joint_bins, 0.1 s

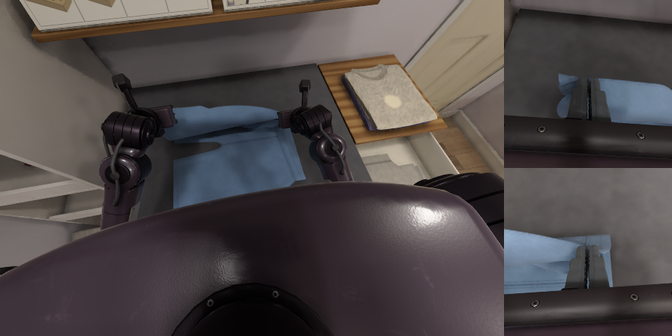R joints -15 11 -3 129 -6 -68 16, 496 -220 268, 70 -1 -71, -1 -100 0, 3. L joints -3 20 -15 134 3 -76 22, 516 177 357, 78 -1 -62, -1 -100 0, 2. Torso joints 731. Base. Camera 112 -12 775, 38 -8 -92, -20 -98 0

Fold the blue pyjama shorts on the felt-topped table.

128 128 128 128 128 128 128 0 128 127 128 127 128 128 128 0 128 106 129 128
